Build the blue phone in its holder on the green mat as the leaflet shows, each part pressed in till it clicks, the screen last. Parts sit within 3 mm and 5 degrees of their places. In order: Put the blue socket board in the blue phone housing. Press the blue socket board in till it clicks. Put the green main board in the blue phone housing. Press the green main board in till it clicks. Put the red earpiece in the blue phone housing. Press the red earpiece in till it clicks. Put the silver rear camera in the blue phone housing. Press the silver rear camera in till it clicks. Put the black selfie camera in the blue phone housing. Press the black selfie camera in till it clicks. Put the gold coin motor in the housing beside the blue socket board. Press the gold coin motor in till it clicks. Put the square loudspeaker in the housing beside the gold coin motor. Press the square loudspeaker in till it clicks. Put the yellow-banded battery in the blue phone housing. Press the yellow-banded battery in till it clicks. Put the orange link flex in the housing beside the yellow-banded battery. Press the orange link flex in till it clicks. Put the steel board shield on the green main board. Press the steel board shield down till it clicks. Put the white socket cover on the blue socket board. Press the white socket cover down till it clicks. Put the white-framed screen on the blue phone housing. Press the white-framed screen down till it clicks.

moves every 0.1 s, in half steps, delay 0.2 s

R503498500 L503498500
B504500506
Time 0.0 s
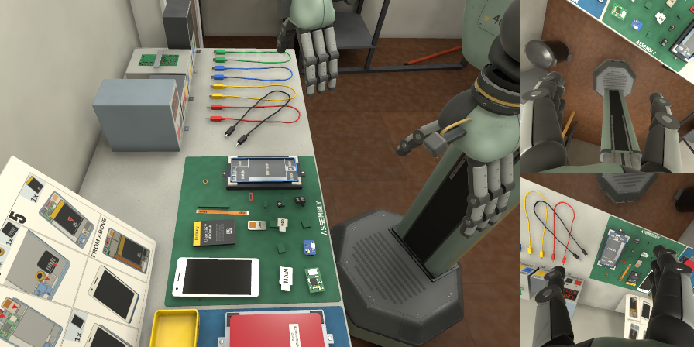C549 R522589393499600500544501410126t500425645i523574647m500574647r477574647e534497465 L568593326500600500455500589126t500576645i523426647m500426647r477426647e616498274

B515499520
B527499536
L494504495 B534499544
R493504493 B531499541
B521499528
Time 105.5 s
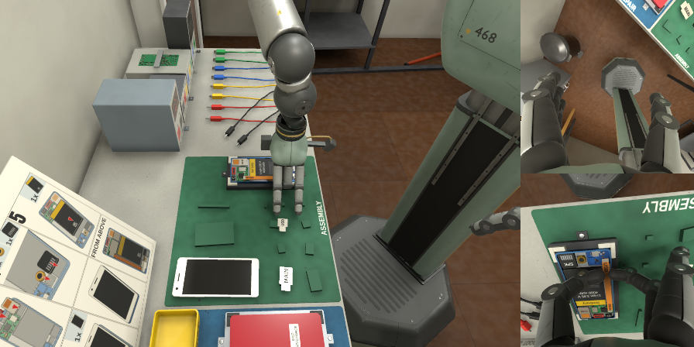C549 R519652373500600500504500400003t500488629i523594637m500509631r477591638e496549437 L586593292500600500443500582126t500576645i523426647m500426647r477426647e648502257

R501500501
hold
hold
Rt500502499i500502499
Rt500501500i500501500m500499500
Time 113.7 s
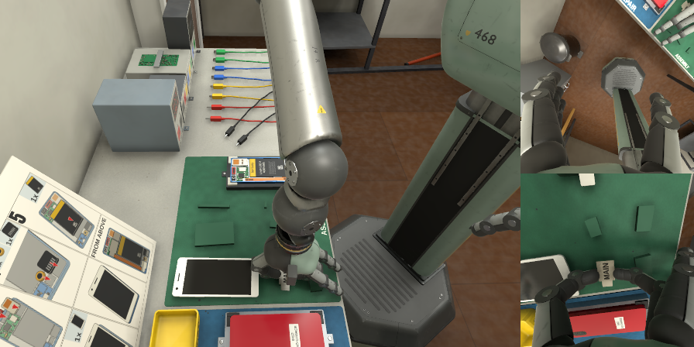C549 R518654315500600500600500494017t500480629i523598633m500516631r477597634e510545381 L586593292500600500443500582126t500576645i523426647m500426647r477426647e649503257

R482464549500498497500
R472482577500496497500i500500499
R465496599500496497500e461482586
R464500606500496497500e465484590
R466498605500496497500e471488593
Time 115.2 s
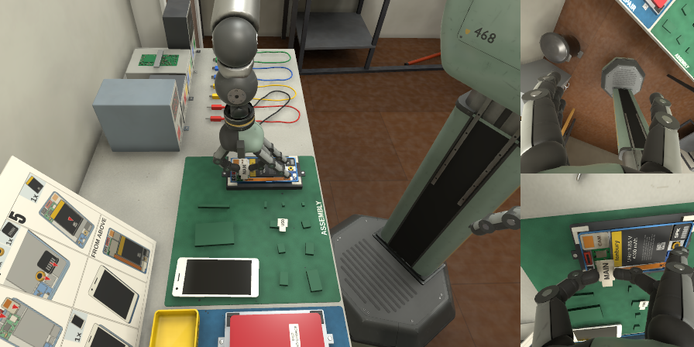C549 R495649377506600500600494503017t500480629i523594637m500516631r477595635e497538442 L586593292500600500443500582126t500576645i523426647m500426647r477426647e648502257

hold
hold
hold
hold
R503498500
R504498498
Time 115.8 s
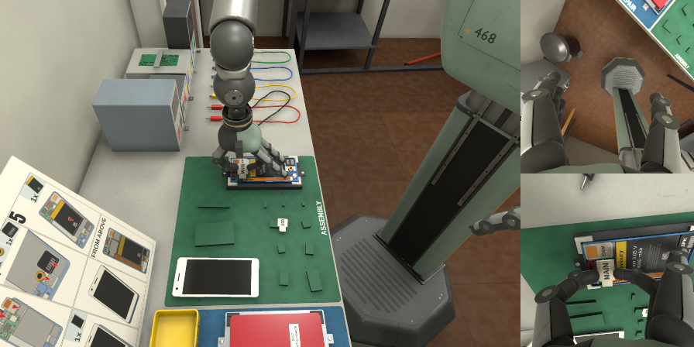C549 R494651379506600500600494503017t500480629i523594637m500516631r477595635e497539443 L586593292500600500443500582126t500576645i523426647m500426647r477426647e648502257

hold
hold
hold
R501504501
R503508500
R503506500
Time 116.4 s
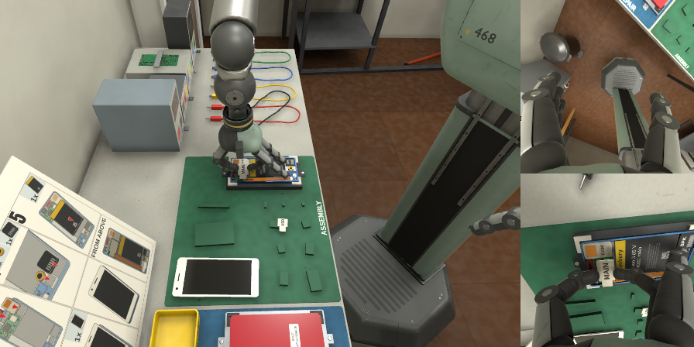C549 R495651379506600500600494503017t500480629i523594637m500516631r477595635e497539442 L586593292500600500443500582126t500576645i523426647m500426647r477426647e648502257

R500502500
R501500501
R501500501
hold
hold
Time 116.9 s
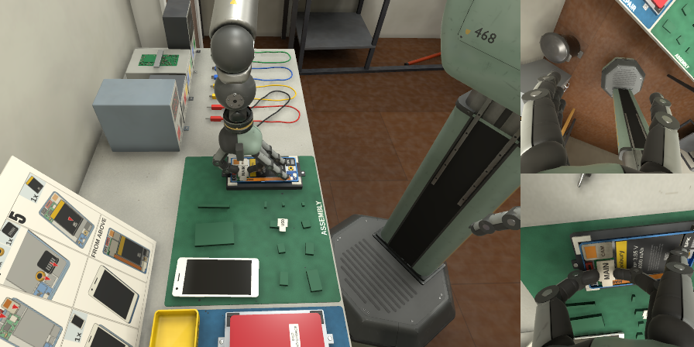C549 R495652378505600500600495503017t500480629i523594637m500516631r477595635e497540442 L586593292500600500443500582126t500576645i523426647m500426647r477426647e648502257

Rt500501500i500502498m500498499r500501499
Rt500500501i500501500m500499500r500501500
Rt500499500m500501500
Ri500501499r500501499
Rt500498500m500502500
Rt500497500i500498502m500502500
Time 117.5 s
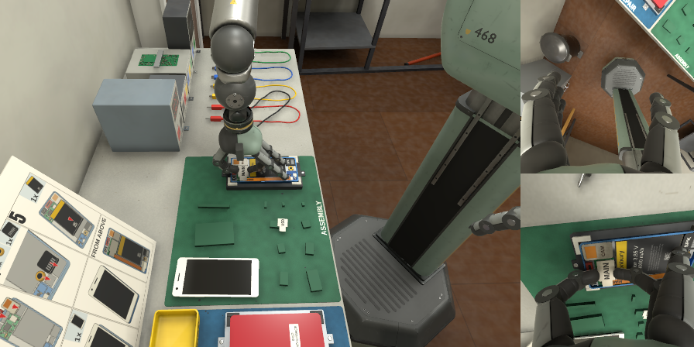C549 R495652378505600500600495503017t500480629i523593637m500516631r477595636e497540442 L586593292500600500443500582126t500576645i523426647m500426647r477426647e648502257

Rt500495500m500503500
hold
Rt500495501i500500501
Ri500499501
R501496501
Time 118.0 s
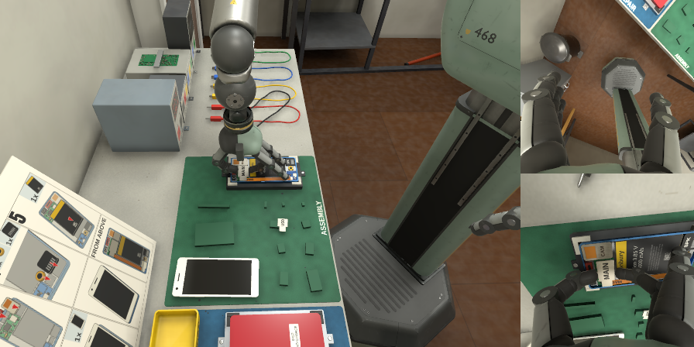C549 R495652378506600500600494503023t500478628i523593637m500519631r477595635e497540442 L586593292500600500443500582126t500576645i523426647m500426647r477426647e648502257

R501490501i500501499
R500488500t500499501
Rt500502500i500506495m500501499r500503498
Rt500504500i500508494r500505496
Ri500508494r500505495
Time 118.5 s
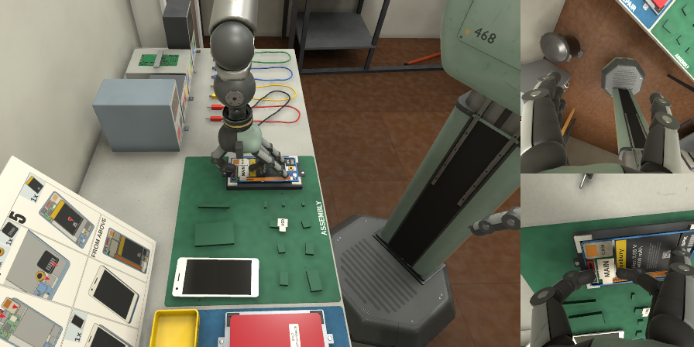C549 R495650378505600500600495503027t500474629i523593637m500519631r477596635e497539442 L586593292500600500443500582126t500576645i523426647m500426647r477426647e648502257

Ri500506495r500504497
R493500499r500504497
R473502494500498500500
R470508491i500502498
R486516495
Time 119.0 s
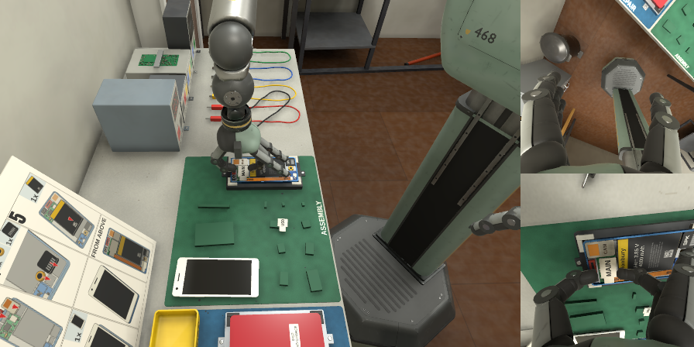C549 R493651378506600500600494503024t500478629i523601631m500520631r477601630e497539442 L586593292500600500443500582126t500576645i523426647m500426647r477426647e648502257

R497522500
R501524501r500502498
R500524503i500503497
R500520503501500501500m500500505
Rm500501507
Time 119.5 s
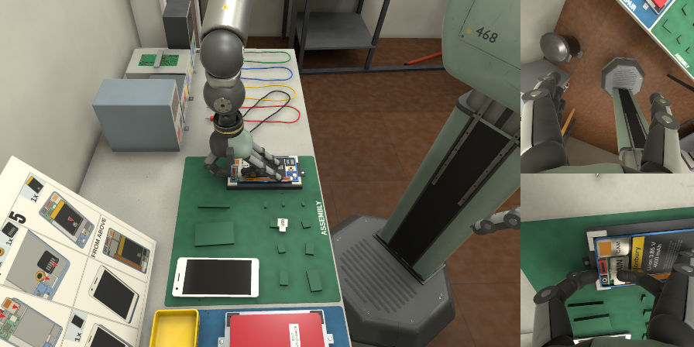C549 R490653377506600500600494504023t500479628i523601631m500520626r477601631e496541439 L587593292500600500443500582126t500576645i523426647m500426647r477426647e648502257

hold
Rm500501508
R500508503t500501501i500502498m500501506
R499488501t500501500m500501504r500501499
R504470496t500509496i500499500m500491498r500499501
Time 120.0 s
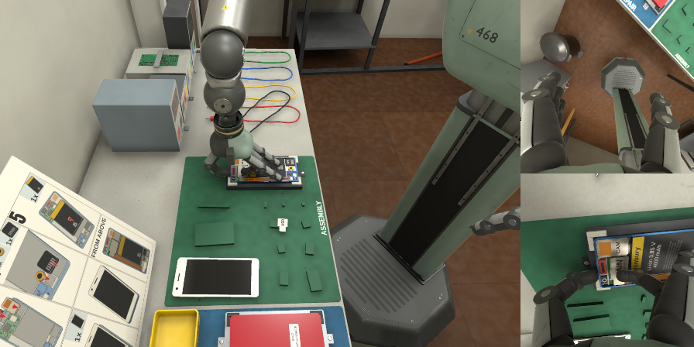C549 R490653377506600500600494504023t500479628i523601631m500519627r477601631e496541439 L586593292500600500443500582126t500576645i523426647m500426647r477426647e648502257

R516458485499502504500t500514493i500497503m500481490r500496503
R536462465500504506500i500494505r500493505e499478472
R555480441502506504500t500495503i500504496m500507504r500503497e495488444
R567494423500506503500i500505496e496498425
R569500420500508503500i500504497e500504415
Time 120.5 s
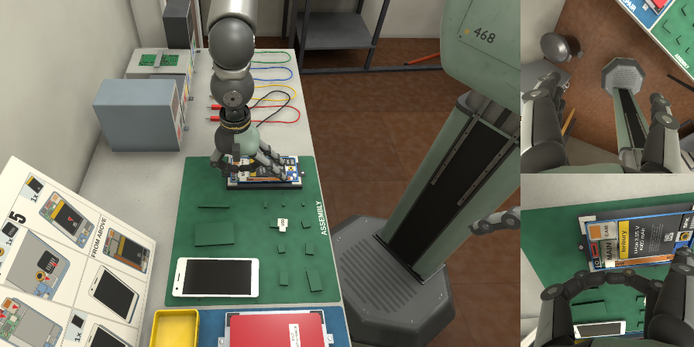C549 R495646371503600500600497502000t500490624i523596635m500505622r477596635e496537438 L586593292500600500443500582126t500576645i523426647m500426647r477426647e648502257

R569502420499508504500i500504497m500506503
R569504423499506504500i500504496
R559514437500506503500
R541524456t500499500i500503497
R523526475500502500500
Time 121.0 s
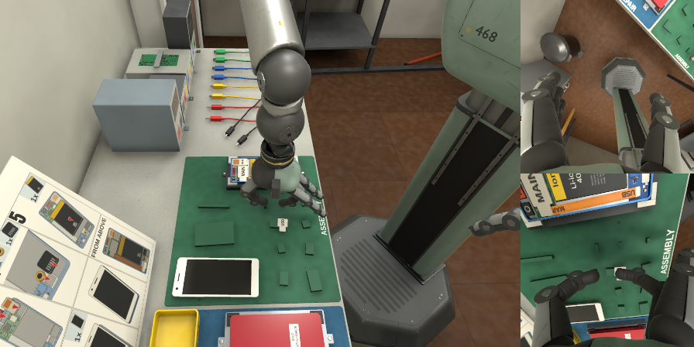C549 R513647350500600500600500496021t500480629i523600632m500519631r477602629e497539416 L586593292500600500443500582126t500576645i523426647m500426647r477426647e648502257

R508512491
R501502501
Ri500504496
hold
hold
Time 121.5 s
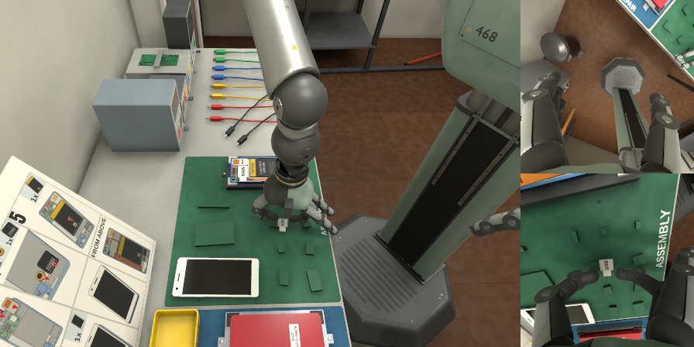C549 R517651345500600500600500494021t500479629i523600632m500519631r477602629e498542407 L586593292500600500443500582126t500576645i523426647m500426647r477426647e648502257

hold
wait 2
R499510504
R499520504500502500500
R500518503
R501510501
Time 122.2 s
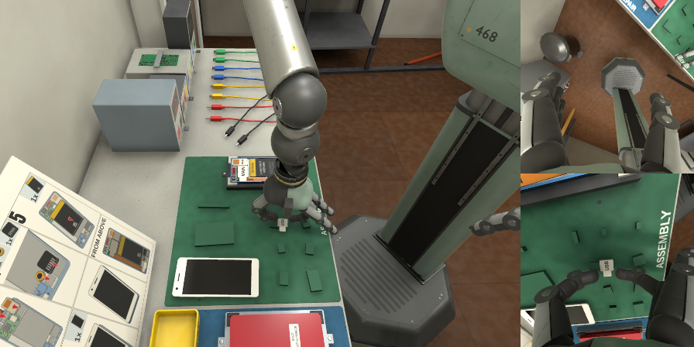C549 R517652345500600500600500494021t500479629i523600632m500519631r477602629e498543407 L586593292500600500443500582126t500576645i523426647m500426647r477426647e648502257

hold
R501500501
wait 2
Rt500503500i500503497m500496500
Rt500505500m500495500
Rm500495500
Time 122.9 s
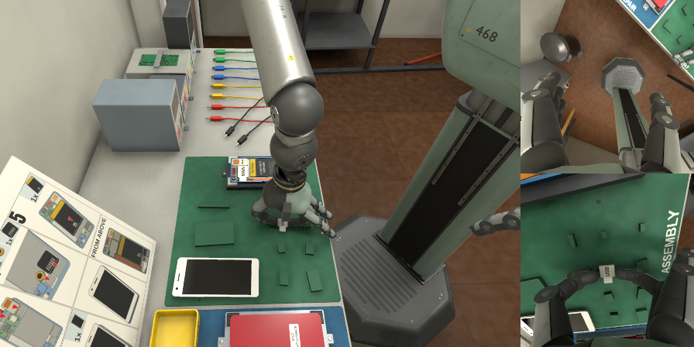C549 R517655345500600500600500493021t500479629i523600632m500519631r477602629e498545407 L586593292500600500443500582126t500576645i523426647m500426647r477426647e648502257

Rt500504500i500503497m500495500
Rt500499499m500499499
Rt500500499i500502498m500498498r500498502
Ri500501499r500496504
Rt500501499m500497499r500495504
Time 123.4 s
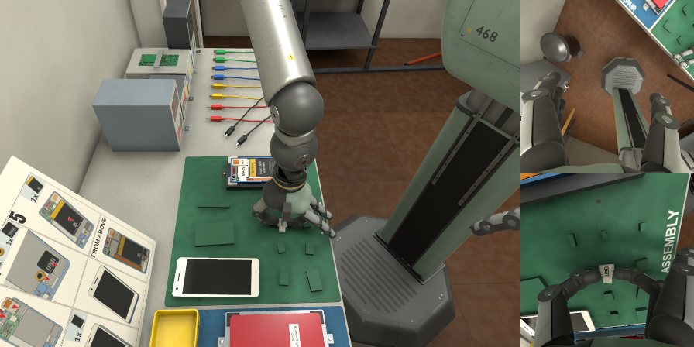C549 R517655345500600500600500493015t500482629i523599632m500515631r477602629e498545407 L586593292500600500443500582126t500576645i523426647m500426647r477426647e648502257

Ri500501499m500498500
Ri500501499r500498501
Rr500498502
R501490501
R501476501
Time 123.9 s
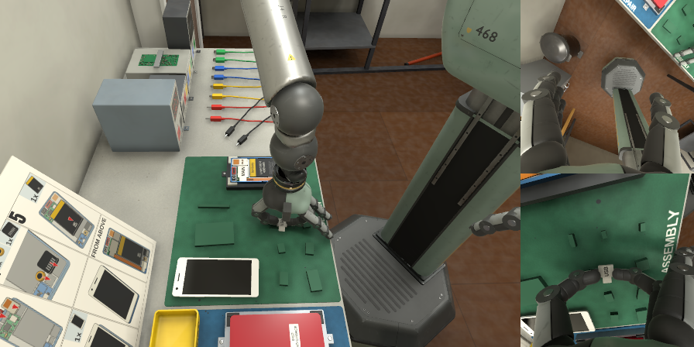C549 R517655345500600500600500493015t500482629i523597634m500514631r477597634e498545407 L586593292500600500443500582126t500576645i523426647m500426647r477426647e648502257

R502464510r500501499e498472511
R505462521500498500500
R509468541500496500500
R514480562500494500500
R516492580500492500500
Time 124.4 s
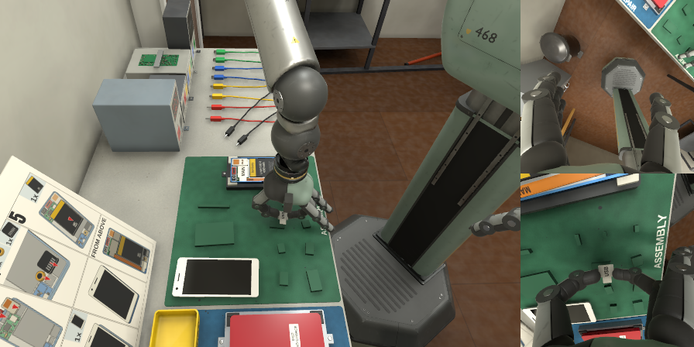C549 R518649347500600500600500494015t500482629i523596635m500514631r477596635e498540409 L586593292500600500443500582126t500576645i523426647m500426647r477426647e648502257

R517498584500492500500
R517502584500492500500
R519506583500492500500
R517514570500494500500e499504557
R512522549500494500500
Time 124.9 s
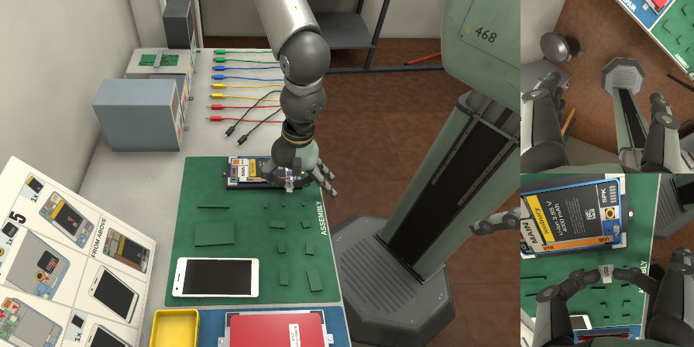C549 R521647367500600500600500500015t500482629i523596635m500514631r477595636e496539426 L586593292500600500443500582126t500576645i523426647m500426647r477426647e648502257

R507520528
hold
hold
hold
hold
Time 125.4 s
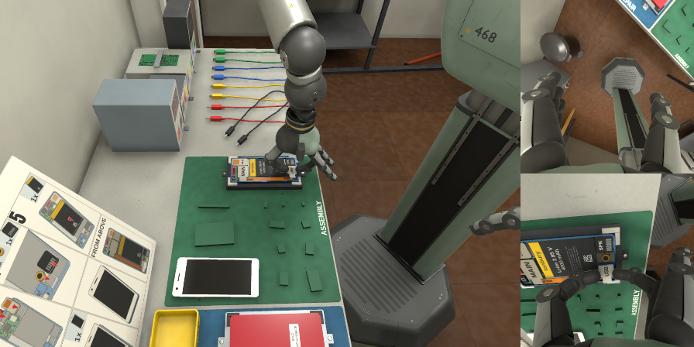C549 R523651378500600500600500504015t500482629i523596635m500514631r477595636e496541436 L586593292500600500443500582126t500576645i523426647m500426647r477426647e648502257

hold
R501504501500502500500
R500508500
R501506499
R503504500
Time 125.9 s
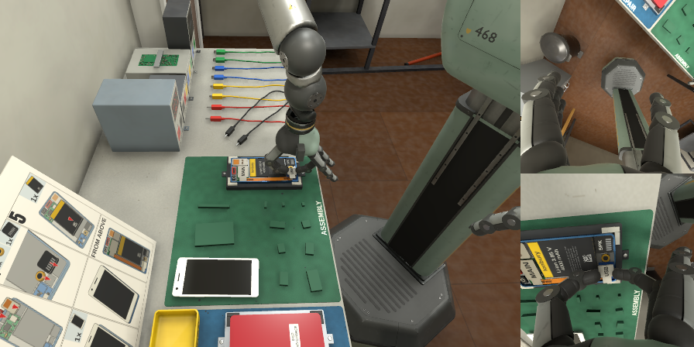C549 R524651378500600500600500504015t500482629i523596635m500514631r477595636e496541436 L586593292500600500443500582126t500576645i523426647m500426647r477426647e648502257

hold
Rt500501500
Rm500498499
hold
Ri500502498r500503498
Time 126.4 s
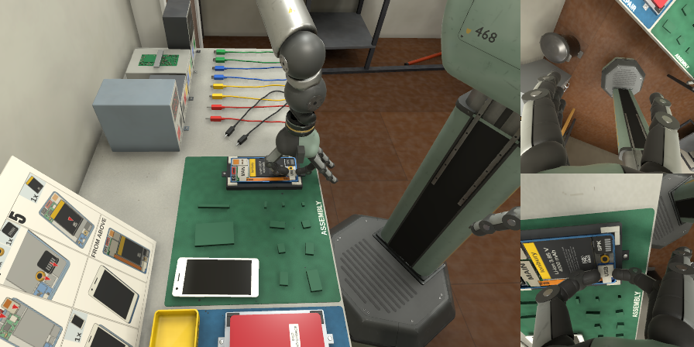C549 R524652378500600500600500504015t500482629i523596635m500514631r477595636e496542435 L586593292500600500443500582126t500576645i523426647m500426647r477426647e648502257

Rt500501500i500501499m500499500r500501499
Rt500499500i500501500m500501500r500499500
Rr500499501
Rm500502500
Rt500498500i500501500
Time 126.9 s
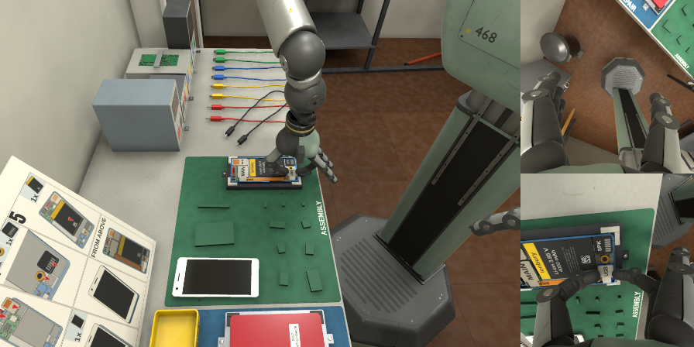C549 R524652378500600500600500504015t500481629i523594636m500514630r477595636e496542435 L586593292500600500443500582126t500576645i523426647m500426647r477426647e648502257

Rt500498500i500501500m500503501
Rt500498500
Rm500503501
hold
R501498501m500503501
R501492501i500499501
R501488501
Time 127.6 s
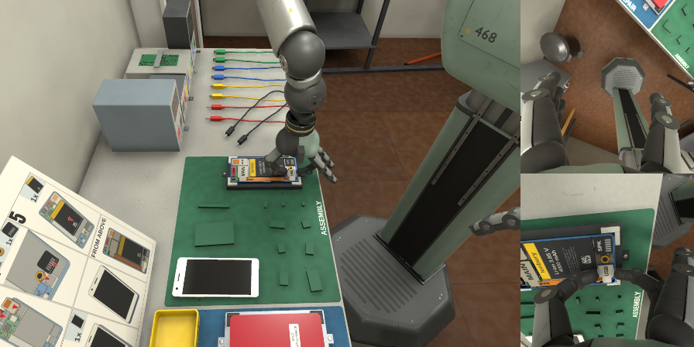C549 R524652378500600500600500504020t500479629i523595635m500517630r477595636e496542435 L586593292500600500443500582126t500576645i523426647m500426647r477426647e648502257

R500490500t500501500i500503498m500501500r500503498
Ri500505496r500505496
R501498501m500500499r500505496
Ri500504496
Ri500504497r500504496
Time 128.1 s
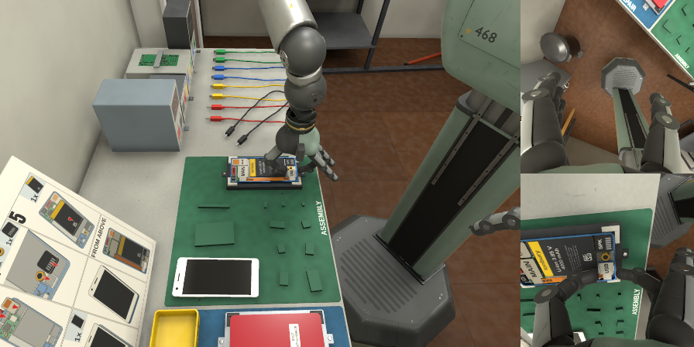C549 R523651378500600500600500504022t500479629i523598634m500519631r477597634e496541436 L586593292500600500443500582126t500576645i523426647m500426647r477426647e648502257

Ri500503497
R493498499500500503500r500503497
R476500494500500508500i500504496
R473506494499500510500
R486516498i500503498
R499524501
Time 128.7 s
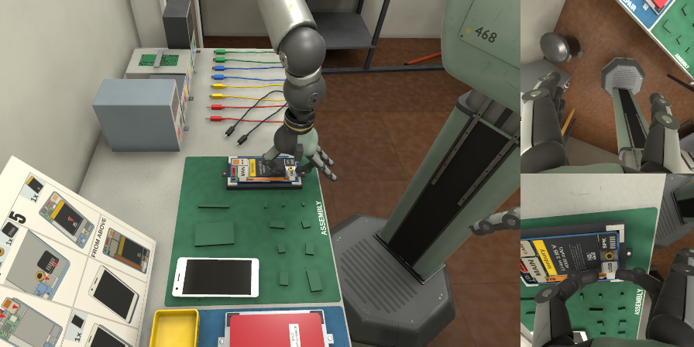C549 R521651377497600500600503504021t500480629i523599632m500519630r477599632e496541435 L586593292500600500443500582126t500576645i523426647m500426647r477426647e648502257

R501526501i500504496m500500502r500504496
R500526503i500502498
Rm500501506
R500524503
Rt500501503m500502508
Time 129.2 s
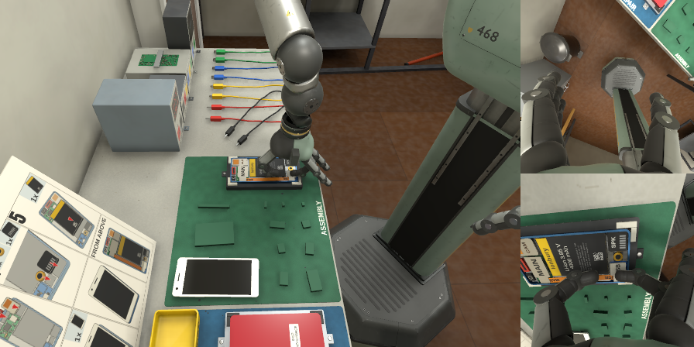C549 R519653376494600499600506504020t500479627i523602629m500518626r477600632e496543434 L587593292500600500443500582126t500576645i523426647m500426647r477426647e648502257

hold
Rm500502509
R500504503t500501503m500502509
R499466501t500501504m500503510e502472504
R499452501t500501502
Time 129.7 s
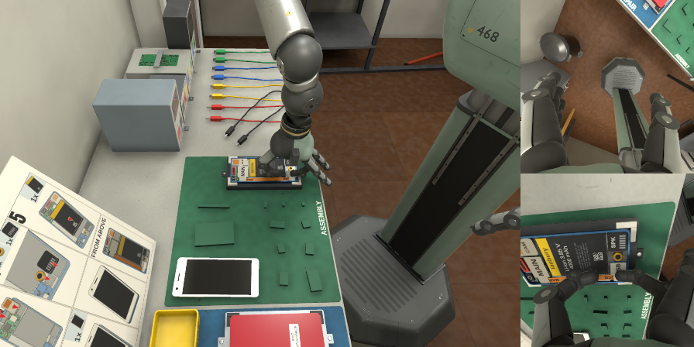C549 R519653376495600499600505504021t500479628i523603629m500518627r477600632e496543434 L586593292500600500443500582126t500576645i523426647m500426647r477426647e648502257

R503466503t500500499m500501500
Rm500498495
hold
hold
hold
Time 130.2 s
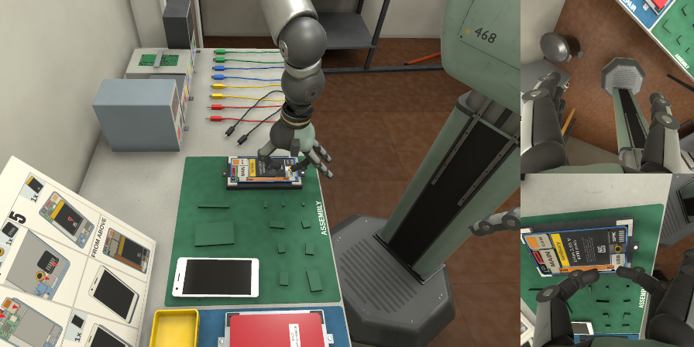C549 R519646377495600500600505503022t500480630i523603629m500520634r477600632e496538436 L586593292500600500443500582126t500576645i523426647m500426647r477426647e648502257

Rm500500499
R503500500
hold
hold
hold
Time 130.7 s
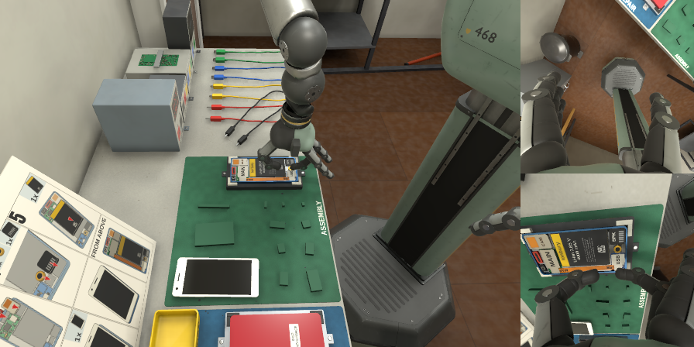C549 R519646377495600500600505504021t500480629i523603629m500518631r477600632e496538435 L586593292500600500443500582126t500576645i523426647m500426647r477426647e648502257

Rt500498502i500499501m500502502r500503497
Rt500487511i500492506m500514511r500496503
Rt500466519i500482513m500534518r500485510
Rt500453515i500475515m500543514r500483511
Rt500456506i500478512m500538506r500481509
Rt500470499m500523500
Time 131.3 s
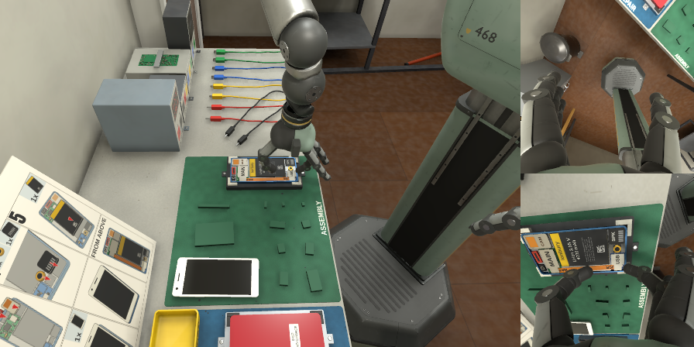C549 R519646376495600500600505504059t500462643i523592637m500539645r477589640e496538435 L586593292500600500443500582126t500576645i523426647m500426647r477426647e648502257

Rt500485497m500515498
hold
Rm500504499
R497500494500494500500t500502499i500495500m500496499r500497500
R491500483500486500500t500506499i500492500m500492500r500493500
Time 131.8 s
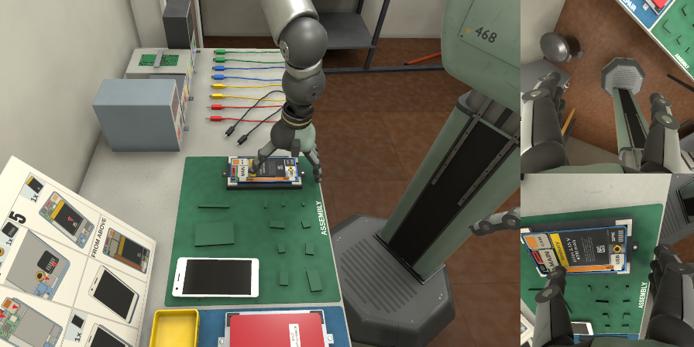C549 R519646376495600500600505504126t500426646i523574646m500574647r477574646e496538435 L586593292500600500443500582126t500576645i523426647m500426647r477426647e648502257

R480498462500472497500t500509500i500490500m500489500r500490500
R467498439500456497500t500510500i500490500m500489500r500489500
R458498422500444497500t500509500i500489500m500489500r500489500
R455498417501440499500t500508500i500489500m500489500r500489500e503490432
R454498414500438500500t500506499i500489500m500490500r500489500e509488423
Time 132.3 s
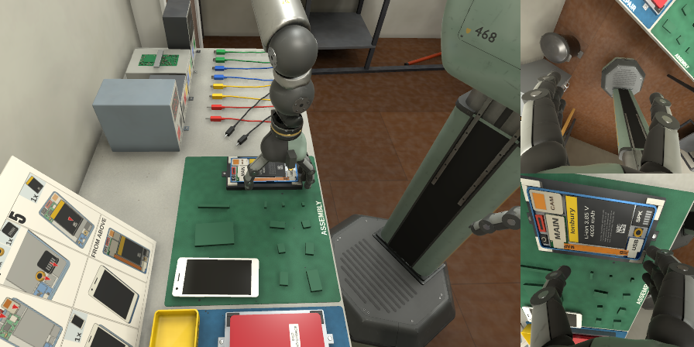C549 R513646366497600499595503529108t500435645i523562647m500561647r477562647e496537430 L586593292500600500443500582126t500576645i523426647m500426647r477426647e648502257

R453498413499438499500t500506499i500495500m500495500r500495500e513488422
R453498415500438497500t500507499i500496500m500497500r500496500
R453498418500438500500t500502500i500499500r500499500
R455498417500438500500t500509501i500491500m500492500r500491500
R453498415500438500500t500499500i500499500m500499500r500499500
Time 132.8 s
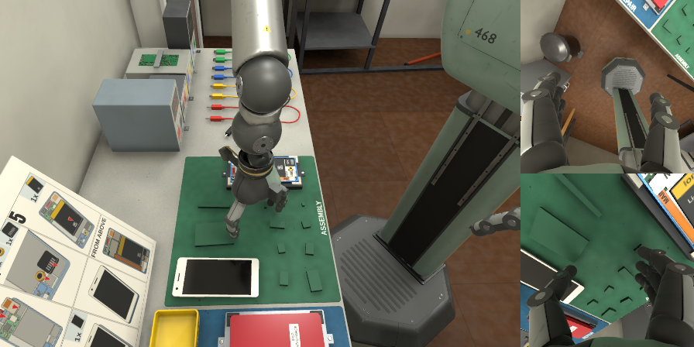C549 R500646342500600499564501577088t500445645i523551646m500551647r477551647e499534410 L586593292500600500443500582126t500576645i523426647m500426647r477426647e648502257

R453498418500440500500t500502500e534524414
R453500421500442500500t500501500e539530414
R461502433500450500500e541536421
R473506453499464501500t500502500e535536442
R486508476499480501500e523530467
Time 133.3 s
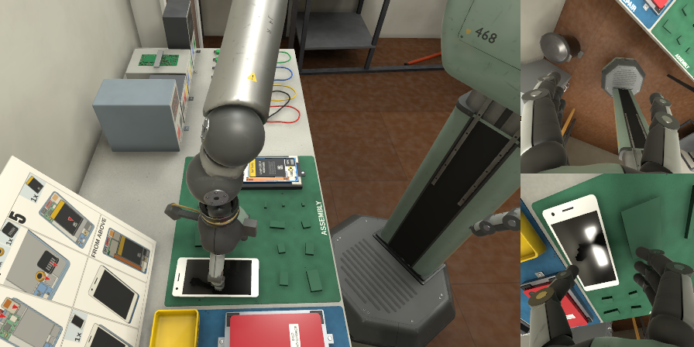C549 R488646319501600500512500599084t500447645i523549647m500549647r477549647e507538387 L586593292500600500443500582126t500576645i523426647m500426647r477426647e648502257

R494504495e509516484
Re504508496
hold
hold
hold
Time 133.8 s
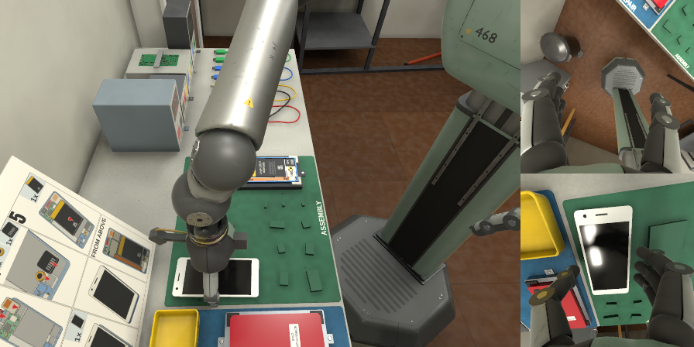C549 R485648314500600500500500600083t500448645i523549647m500549647r477549647e512543379 L586593292500600500443500582126t500576645i523426647m500426647r477426647e648502257

hold
R502496504
hold
hold
hold
R502516504
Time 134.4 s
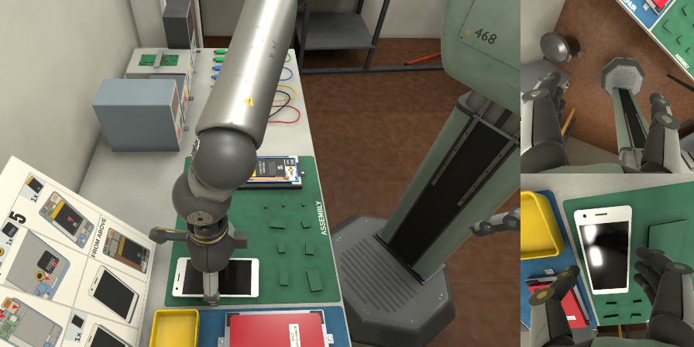C549 R485647314500600500500500600083t500448645i523549647m500549647r477549647e511543379 L586593292500600500443500582126t500576645i523426647m500426647r477426647e648502257

R503530503
R503526503
R500512503
hold
hold
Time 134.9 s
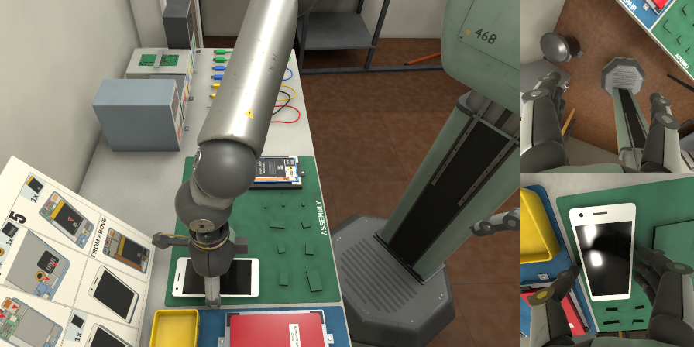C549 R485652314500600500500500600083t500448645i523549647m500549647r477549647e512546378 L586593292500600500443500582126t500576645i523426647m500426647r477426647e648502257

hold
Rt500502500i500498500m500498500r500498500
Rt500505500i500494500m500495500r500495500
Rt500509500i500491500m500491500r500491500
Rt500512500i500488500m500488500r500489500
Ri500487500m500488500r500488500
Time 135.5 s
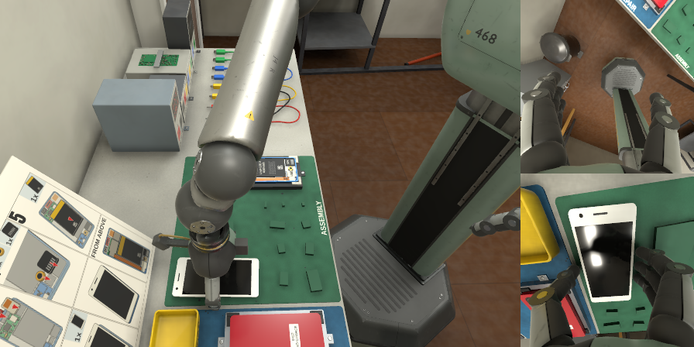C549 R485652314500600500500500600082t500449645i523549646m500549647r477548647e512546378 L586593292500600500443500582126t500576645i523426647m500426647r477426647e648502257

Rt500497500i500499500m500499500r500499500
Rt500501500
Ri500500501
Rt500506500i500498500m500498500r500497500
Ri500497500r500497500
